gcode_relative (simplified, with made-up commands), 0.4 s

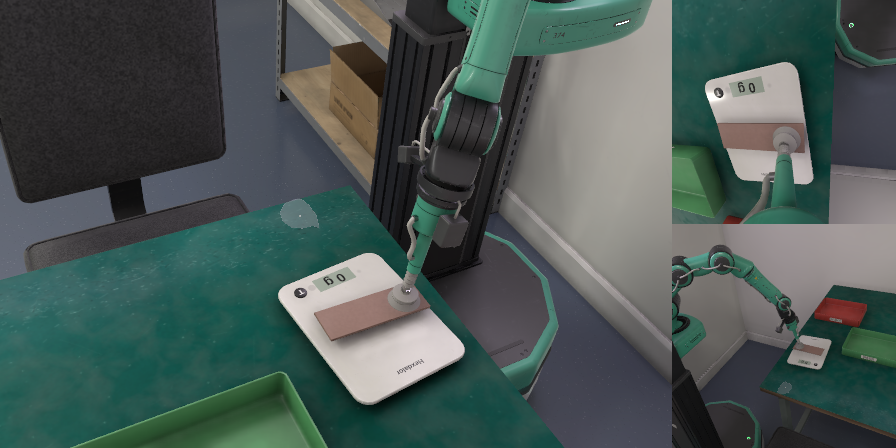R 385 -428 24, 8 -24 -97, 1 97 -24, 0. Camera 915 -857 753, -65 39 -66, 46 89 7

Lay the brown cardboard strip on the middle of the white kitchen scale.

G91 G1 X2.1 Y-4.3 Z-6.9
